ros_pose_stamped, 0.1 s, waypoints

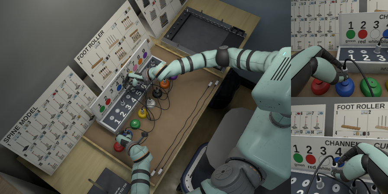R 628 44 135, 18 71 -68, 98 -19 5, 2, tips 11 29 104, 13 49 105, 5 38 54. L 520 210 79, 33 -60 -73, -90 -42 -6, 2, tips 12 -28 104, 13 -48 106, 5 -37 53. Base. Camera 161 461 1273, 29 -34 -90, -83 -56 -5
right_pose: {position: {x: 0.6276, y: 0.0437, z: 0.1352}, orientation: {x: -0.700, y: -0.591, z: -0.324, w: 0.235}}
right_gripper: {position: 0.0019}
right_thumb: {thumb_x: 0.0114, thumb_y: 0.0290, thumb_z: 0.1038}
right_index: {index_x: 0.0132, index_y: 0.0494, index_z: 0.1048}
right_middle: {middle_x: 0.0052, middle_y: 0.0377, middle_z: 0.0536}
left_pose: {position: {x: 0.5199, y: 0.2096, z: 0.0792}, orientation: {x: 0.779, y: -0.508, z: 0.325, w: 0.172}}
left_gripper: {position: 0.0021}
left_thumb: {thumb_x: 0.0119, thumb_y: -0.0279, thumb_z: 0.1045}
left_index: {index_x: 0.0133, index_y: -0.0477, index_z: 0.1057}
left_middle: {middle_x: 0.0054, middle_y: -0.0375, middle_z: 0.0531}
base: {forward: 0.0000, left: 0.0000, turn_left: 0.000}

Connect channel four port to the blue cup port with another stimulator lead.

right_pose: {position: {x: 0.6275, y: 0.0439, z: 0.1048}, orientation: {x: -0.703, y: -0.592, z: -0.319, w: 0.232}}
right_gripper: {position: 0.0003}
right_thumb: {thumb_x: 0.0123, thumb_y: 0.0349, thumb_z: 0.1021}
right_index: {index_x: 0.0138, index_y: 0.0437, index_z: 0.1029}
right_middle: {middle_x: 0.0052, middle_y: 0.0377, middle_z: 0.0538}
left_pose: {position: {x: 0.5200, y: 0.2096, z: 0.0791}, orientation: {x: 0.776, y: -0.510, z: 0.326, w: 0.175}}
left_gripper: {position: 0.0000}
left_thumb: {thumb_x: 0.0130, thumb_y: -0.0367, thumb_z: 0.1019}
left_index: {index_x: 0.0144, index_y: -0.0392, index_z: 0.1028}
left_middle: {middle_x: 0.0054, middle_y: -0.0377, middle_z: 0.0536}
base: {forward: 0.0003, left: -0.0002, turn_left: 0.000}
